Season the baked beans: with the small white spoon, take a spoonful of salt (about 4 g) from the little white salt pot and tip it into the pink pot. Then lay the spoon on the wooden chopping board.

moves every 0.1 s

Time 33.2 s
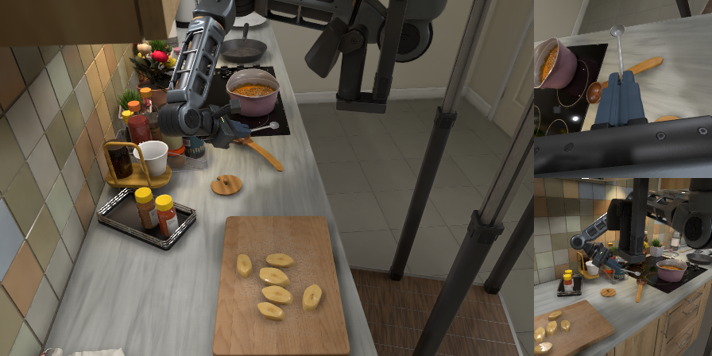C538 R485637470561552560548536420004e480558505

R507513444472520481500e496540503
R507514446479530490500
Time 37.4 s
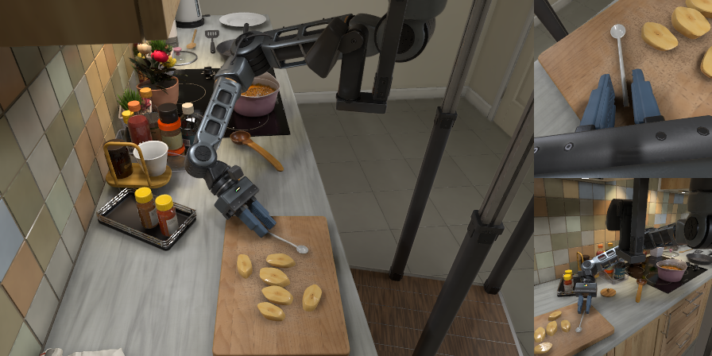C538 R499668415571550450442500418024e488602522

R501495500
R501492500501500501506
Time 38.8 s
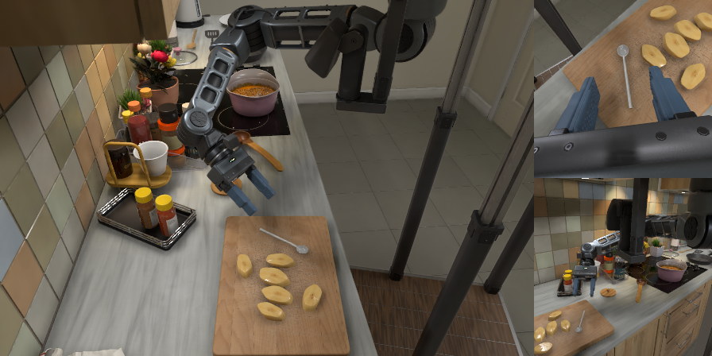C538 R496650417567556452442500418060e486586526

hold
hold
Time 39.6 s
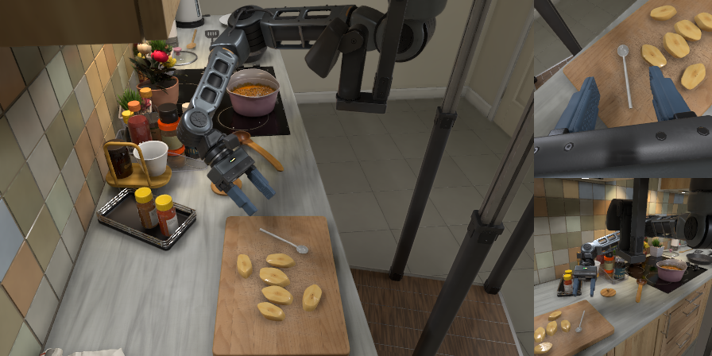C538 R496650417567556452442500418060e486586525

hold
hold
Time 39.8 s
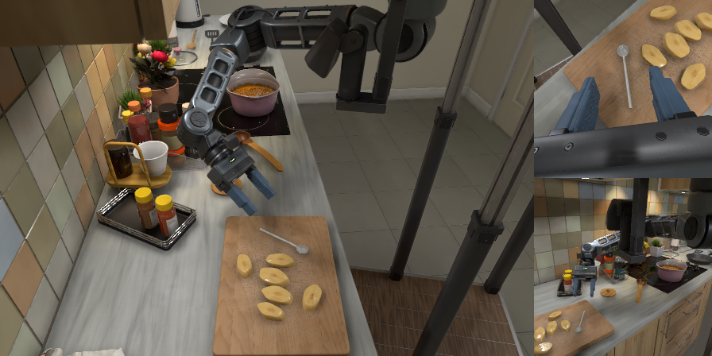C538 R496650417568556452442500418060e486586525

hold
hold
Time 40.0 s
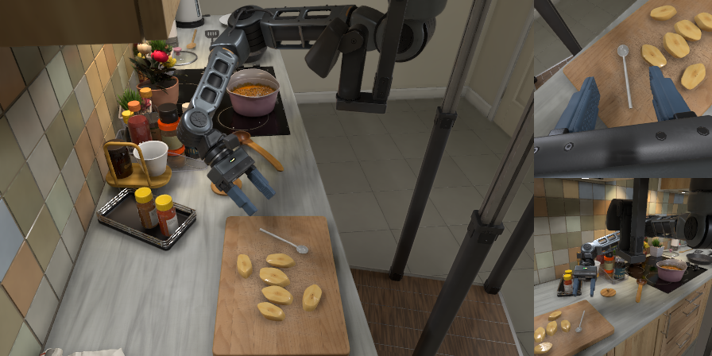C538 R496650417568556452442500418060e486586525

done
